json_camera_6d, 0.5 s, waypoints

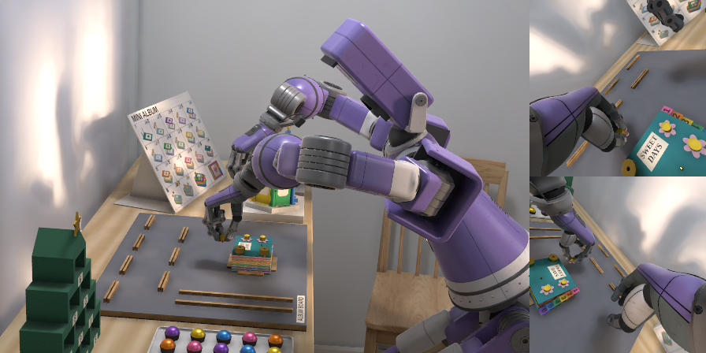R -43 5 2047, -5 96 28, -93 6 -37, 22, tips 15 28 124, 23 65 126, 6 65 125, -10 40 66. L -96 134 1893, -6 96 28, 90 17 -39, 7, tips 15 -35 124, 24 -55 126, 6 -59 126, -10 -42 56. Base. Camera 763, 6 -96 -28
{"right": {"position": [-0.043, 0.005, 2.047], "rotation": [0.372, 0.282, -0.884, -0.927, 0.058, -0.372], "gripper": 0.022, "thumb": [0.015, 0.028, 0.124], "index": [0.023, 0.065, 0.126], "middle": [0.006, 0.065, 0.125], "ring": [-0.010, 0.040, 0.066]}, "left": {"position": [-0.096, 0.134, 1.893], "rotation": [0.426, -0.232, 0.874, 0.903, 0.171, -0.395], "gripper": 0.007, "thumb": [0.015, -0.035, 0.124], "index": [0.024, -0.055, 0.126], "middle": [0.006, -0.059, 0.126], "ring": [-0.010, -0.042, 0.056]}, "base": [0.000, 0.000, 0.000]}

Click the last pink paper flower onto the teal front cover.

{"right": {"position": [-0.042, 0.005, 2.048], "rotation": [0.372, 0.282, -0.884, -0.927, 0.060, -0.371], "gripper": 0.022, "thumb": [0.015, 0.028, 0.124], "index": [0.023, 0.065, 0.126], "middle": [0.006, 0.065, 0.125], "ring": [-0.010, 0.040, 0.065]}, "left": {"position": [-0.006, 0.126, 1.910], "rotation": [0.053, -0.278, 0.959, 0.997, 0.073, -0.034], "gripper": 0.000, "thumb": [0.017, -0.044, 0.121], "index": [0.023, -0.050, 0.124], "middle": [0.006, -0.052, 0.123], "ring": [-0.010, -0.041, 0.057]}, "base": [-0.001, 0.000, 0.000]}
